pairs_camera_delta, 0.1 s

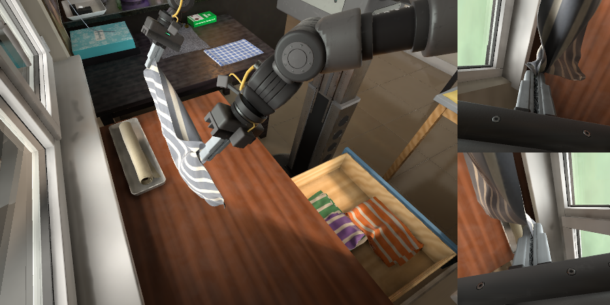R -243 -273 789, -51 80 32, -68 -14 -72, 2. L -46 3 553, -61 61 50, 69 11 71, 3. Camera 1606, -1 -65 -76

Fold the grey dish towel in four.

R: position x=+0 y=+0 z=+0 rotation rx=-0.1 ry=+0.1 rz=+0.0 grip=+2 | L: position x=+0 y=+0 z=+0 rotation rx=+0.0 ry=+0.0 rz=+0.0 grip=-3
